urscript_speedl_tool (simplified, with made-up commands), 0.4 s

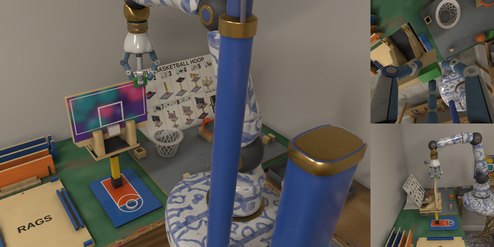R -133 454 995, 0 100 -1, 91 -1 -41, 45, tips 0 -31 147, 26 15 146, -27 15 146. Base. Camera 1657, 1 53 85, 100 -1 0

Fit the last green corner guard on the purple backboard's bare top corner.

speedl(in_tool([-0.001, 0.000, -0.061, 0.00, 0.00, -0.09]), a=5)
rq_move(159)
set_thumb([0.000, -0.010, 0.000])
set_index([0.010, 0.008, 0.000])
set_middle([-0.010, 0.005, 0.000])
set_base([0.000, 0.000, 0.000])
